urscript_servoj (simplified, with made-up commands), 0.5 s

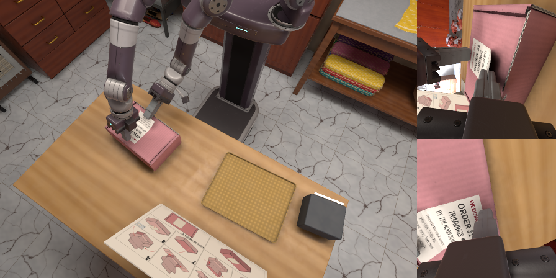R joints -8 72 3 63 -9 26 -66, 637 -123 894, 28 -3 -96, 95 -14 28, 0. L joints -45 51 61 50 43 -48 -103, 524 -108 895, 87 -14 -47, -47 6 -88, 0. Torso joints 815. Base. Camera 797 308 1656, -36 -20 -91, -51 86 1
right: servoj([-0.1417, 1.2626, 0.0606, 1.1012, -0.1632, 0.4471, -1.1441])
right: rq_move(255)
left: servoj([-0.7786, 0.8901, 1.0570, 0.8760, 0.7578, -0.8340, -1.8007])
left: rq_move(254)
set_torso([0.815])
set_base([0.000, 0.000, 0.0000])

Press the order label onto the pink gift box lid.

right: servoj([-0.1421, 1.2979, 0.0593, 1.0709, -0.1653, 0.4416, -1.1413])
left: servoj([-0.7765, 0.8939, 1.0536, 0.8734, 0.7584, -0.8312, -1.8027])
left: rq_move(255)
set_base([0.000, 0.000, 0.0002])
